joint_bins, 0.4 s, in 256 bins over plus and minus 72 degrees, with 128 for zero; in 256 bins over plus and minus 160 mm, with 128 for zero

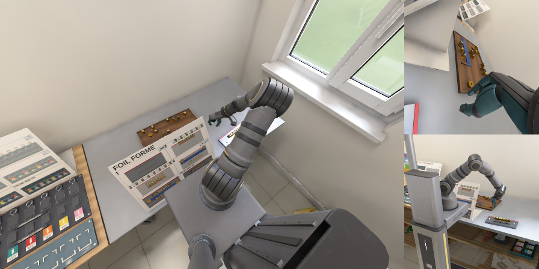R joints 74 44 26 106 32 42 -126, 376 -226 77, 4 0 -100, 70 71 3, 13, tips 13 21 105, 13 57 105, 6 37 60. Torso joints 587. Base. Head -34 58. Camera -4 118 766, 44 -30 -84, -57 -82 0

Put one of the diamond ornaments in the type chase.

97 145 130 93 100 162 122 41 128 128 128 128 128 128 128 128 129 128 128 128 128 128 128
